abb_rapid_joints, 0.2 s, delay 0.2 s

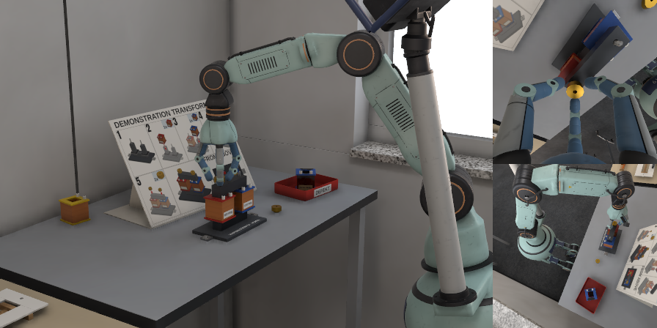R joints -15 16 80 -3 73 -168, 502 127 148, 0 0 -100, -100 -7 0, 36, tips 0 -27 147, 23 13 147, -22 13 147. Torso joints 110. Base. Camera -474 1721 717, 47 -84 -28, -87 -49 -1
MoveAbsJ [-15.1,16.1,79.5,-3.4,72.6,-168.4], vmax, fine, tool0;
g_MoveTo 36.4;
Set_thumb [0.0,-26.5,146.5];
Set_index [22.6,12.9,146.6];
Set_middle [-22.5,13.2,146.7];
Set_torso [110.2];
Set_base [0.0,0.0,0.0];

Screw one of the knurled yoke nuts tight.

MoveAbsJ [-15.1,16.1,79.5,-3.4,72.6,-167.2], vmax, fine, tool0;
g_MoveTo 23.5;
Set_thumb [0.0,-19.2,146.6];
Set_index [16.1,9.1,146.7];
Set_middle [-16.5,9.1,146.7];
Set_base [-0.1,0.0,0.0];
